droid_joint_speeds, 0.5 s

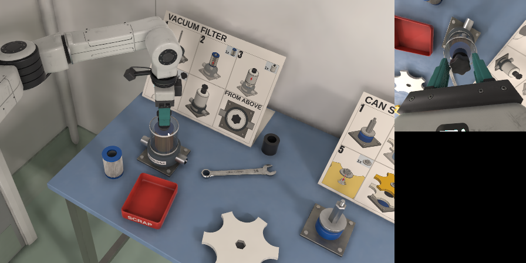R joints -28 82 84 69 -80 -92 13, 905 -98 186, 0 0 -100, 81 59 0, 50. Torso joints 499. Camera 185 -575 1065, 60 31 -74, 51 -86 6

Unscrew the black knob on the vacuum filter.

[0.00, 0.05, 0.07, -0.01, -0.07, 0.05, 1.97, 0.47, -0.001]
